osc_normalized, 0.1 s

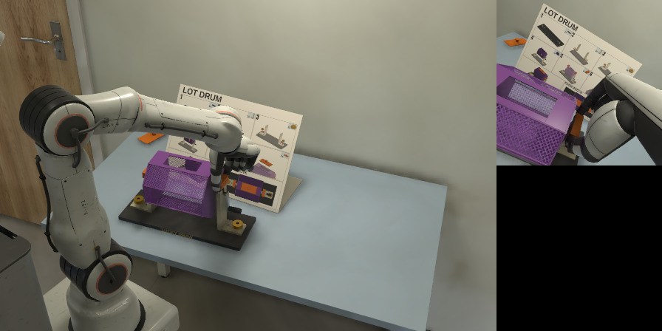R 524 13 182, -4 17 -99, 98 20 0, 28, tips 20 32 177, 21 99 178, 9 64 89, -14 61 80, -31 59 72. Base. Camera -487 -734 1116, 68 45 -58, 56 -83 1

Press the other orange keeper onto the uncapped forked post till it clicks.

[-0.004, -0.002, -0.004, -0.034, -0.022, 0.000, 0.81, 0.000, 0.000, 0.000, 0.000, 0.000, 0.000, 0.000, 0.000, 0.000, 0.000, 0.000, 0.000, 0.000, 0.000, 0.000, 0.000, 0.000, 0.000]
